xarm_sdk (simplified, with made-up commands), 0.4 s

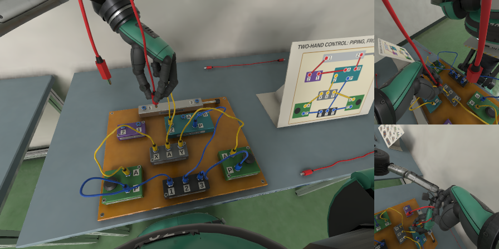R 367 30 1304, 9 5 -99, 83 55 10, 0, tips 17 39 107, 19 52 108, 6 45 63, -10 43 56, -22 42 51. L 382 -2 1069, -31 13 -94, 36 93 1, 5, tips 15 -34 124, 24 -52 126, 6 -56 125, -10 -40 64, -21 -39 58. Base. Head -11 49. Camera 117 -15 1315, 57 -13 -81, -20 -98 2
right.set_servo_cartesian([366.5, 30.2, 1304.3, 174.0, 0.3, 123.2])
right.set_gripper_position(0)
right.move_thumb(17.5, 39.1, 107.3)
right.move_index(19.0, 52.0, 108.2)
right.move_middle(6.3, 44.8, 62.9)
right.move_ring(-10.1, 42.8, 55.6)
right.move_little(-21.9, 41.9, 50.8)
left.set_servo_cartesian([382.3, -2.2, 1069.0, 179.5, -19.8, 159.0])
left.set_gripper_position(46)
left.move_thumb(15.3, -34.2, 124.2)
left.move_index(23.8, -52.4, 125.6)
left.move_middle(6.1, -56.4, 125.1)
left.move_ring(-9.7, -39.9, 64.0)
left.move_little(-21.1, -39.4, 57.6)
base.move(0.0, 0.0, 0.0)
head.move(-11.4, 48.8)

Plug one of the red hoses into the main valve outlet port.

right.set_servo_cartesian([372.4, 25.0, 1303.5, 174.0, 0.3, 123.0])
right.set_gripper_position(3)
right.move_thumb(18.4, 47.0, 103.2)
right.move_index(20.3, 45.3, 104.3)
right.move_middle(6.3, 44.6, 63.0)
right.move_ring(-10.6, 42.1, 56.0)
right.move_little(-21.5, 41.7, 51.4)
left.set_servo_cartesian([388.6, -7.5, 1068.6, 179.5, -19.9, 159.0])
left.set_gripper_position(0)
left.move_thumb(16.4, -51.5, 118.1)
left.move_index(21.7, -43.5, 121.7)
left.move_middle(5.9, -47.3, 121.1)
left.move_ring(-9.7, -39.8, 59.7)
left.move_little(-20.4, -40.1, 54.1)
base.move(0.0, 0.1, 0.0)
